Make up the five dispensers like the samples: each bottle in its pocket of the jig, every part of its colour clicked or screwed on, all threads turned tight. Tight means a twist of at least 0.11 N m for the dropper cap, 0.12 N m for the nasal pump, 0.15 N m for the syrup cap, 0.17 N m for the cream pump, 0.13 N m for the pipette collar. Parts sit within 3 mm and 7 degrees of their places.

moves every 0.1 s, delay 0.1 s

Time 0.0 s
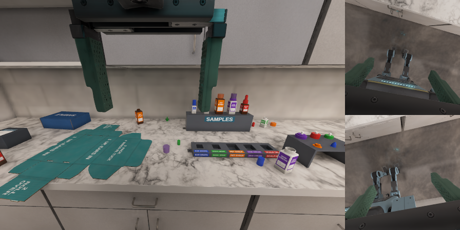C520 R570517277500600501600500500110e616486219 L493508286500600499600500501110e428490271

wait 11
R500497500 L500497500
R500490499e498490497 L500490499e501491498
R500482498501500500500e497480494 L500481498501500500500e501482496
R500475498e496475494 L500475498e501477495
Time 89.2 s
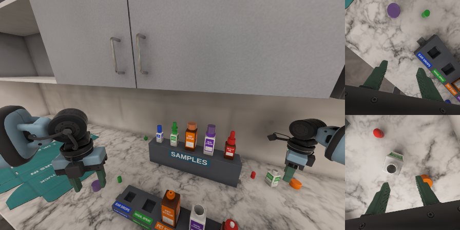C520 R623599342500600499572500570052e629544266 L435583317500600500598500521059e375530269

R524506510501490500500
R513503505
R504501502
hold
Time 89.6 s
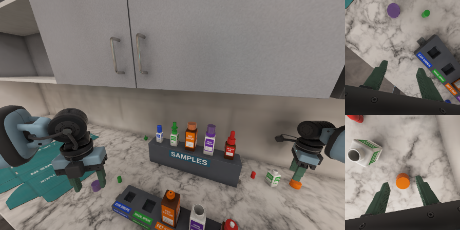C520 R635602346500600500560500580052e626546270 L435583317500600500598500521059e375530269

hold
hold
R503507496
R506514493
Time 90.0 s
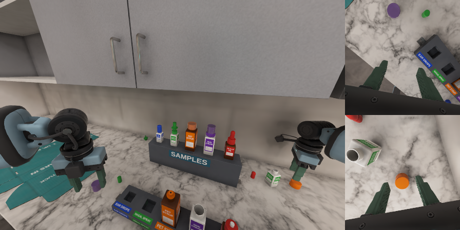C520 R635601346500600500560500580052e626546270 L435583317500600500598500521059e375530269

R507519493
R504520495
R502518497
R500515499
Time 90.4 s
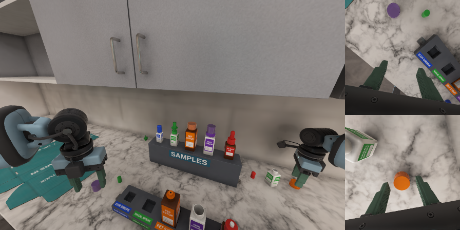C520 R637609344500600500560500580052e628549268 L435583317500600500598500520059e375530269

R500509501
hold
hold
hold
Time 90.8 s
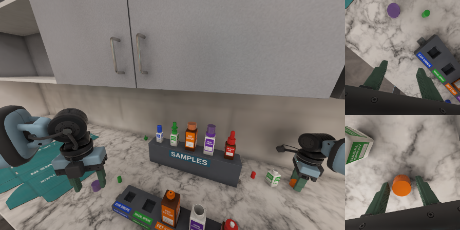C520 R637613344500600500560500580052e628551268 L435583317500600500598500521059e375530269

R499499500500499500478
hold
hold
hold
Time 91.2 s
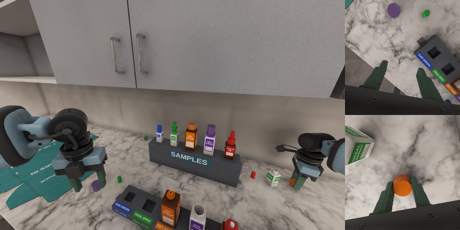C520 R637613344500600500560500580033e628551268 L435583317500600500598500521059e375530269

R499495499500499500500
R496486497500497500495
R489480493500492500500e506489492
R479481489500486500500e508488489
R469482483499479500500
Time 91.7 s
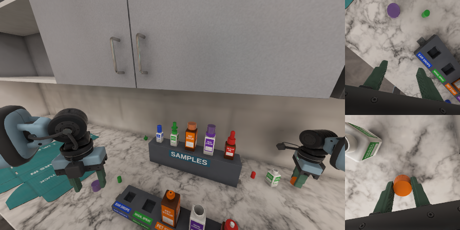C520 R635608342500600501555500584033e630548266 L435583317500600500598500521059e375530269

R459480479499472500500
R452480477500467500500
R449481477500465500500
R447483477499464500500
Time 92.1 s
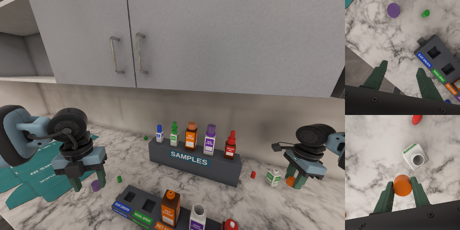C520 R618599334501600501519499598033e634545259 L435583317500600500598500521059e375530269

R447484479499464501500e498491502
R446485480499464501500
R446486482499464500500
R446487483499464500500
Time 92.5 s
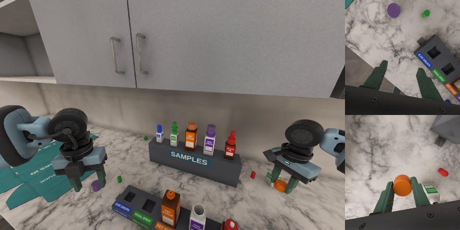C520 R595592326500600501466499594033e633542260 L435583317500600500598500521059e375530269

R446487485499464501500e486492519
R446487486499464501500e482489522
R446487487500464500500e478489524
R446487488500464500500e474489526
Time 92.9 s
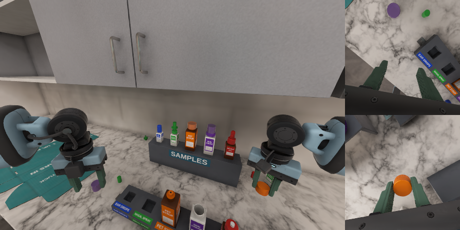C520 R572586319500600500422500563033e627538267 L435583317500600500598500521059e375530269

R445488490499465500500e471490528
R445489492499465500500e466491528
R445490493499464501500e463492528
R444489494500464501500e460492526
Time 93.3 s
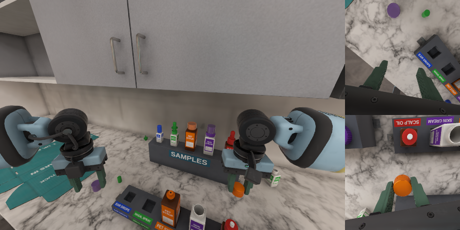C520 R548581315501600500401501514033e614534280 L435583317500600500598500521059e375530269

R444490495500465501500e456493525
R444490497500465500500e453494523
R444490499500465500500e450495520
R446492500500467501500e451496516
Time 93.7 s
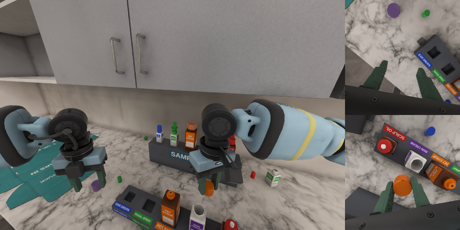C520 R523576314501600500408500462033e595531291 L435583317500600500598500521059e375530269

R452493500500470501500e456497512
R463494501500476500500
R473496501500483500500
R484498501500490501500
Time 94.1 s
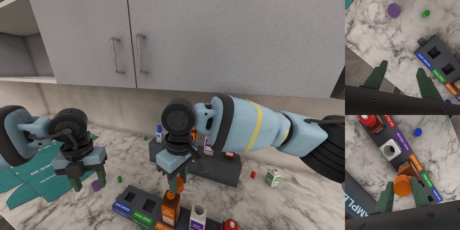C520 R502573314501600500435500424033e573530297 L435583317500600500598500521059e375530269

hold
hold
hold
R500500500
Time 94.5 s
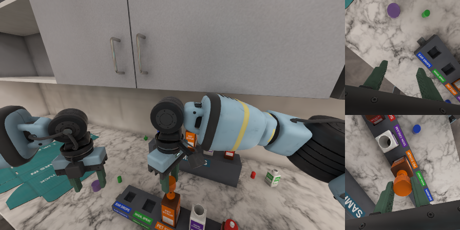C520 R499573314500600500440500420033e572530297 L435583317500600500598500520059e375530269

R500502500
R501511499
R502519499
R502520499
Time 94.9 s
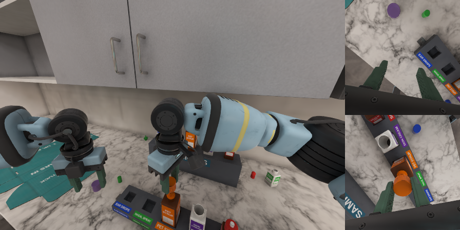C520 R499576314500600500440500420033e573532297 L435583317500600500598500521059e375530269

R501516500
R499512500e500504501
R499510500e500500500
R500506499e501501500
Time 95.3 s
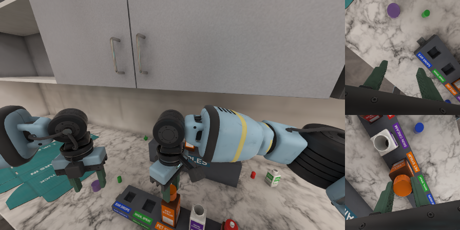C520 R499582314500600500440500420033e573534297 L435583317500600500598500520059e375530269

hold
hold
hold
R500503500500521500500
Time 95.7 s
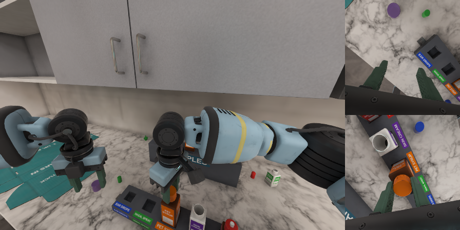C520 R499582314500600500440500420033e574534298 L435583317500600500598500521059e375530269

R499503500500543500500
R499503500500552500500e497493499
R498503500500553500500
R498503500500554500500
